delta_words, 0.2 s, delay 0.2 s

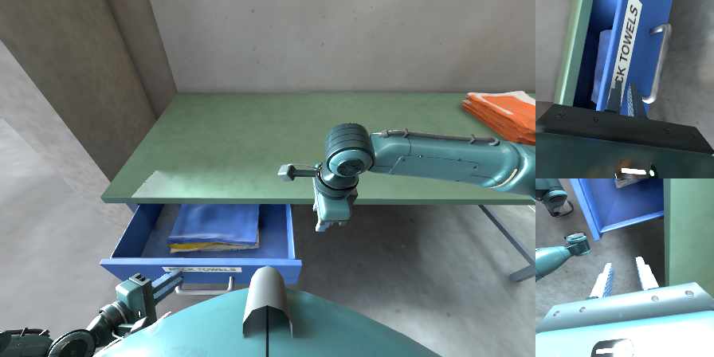R 117 392 270, 0 99 13, 2 -13 99, 40. L -228 545 193, 48 46 74, 0 85 -53, 12. Base. Head 0 45. Camera 1285, 0 71 71, 100 0 0

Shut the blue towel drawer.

R right 0 L away 53 tipleft 1 close 1 B500500500 E500500
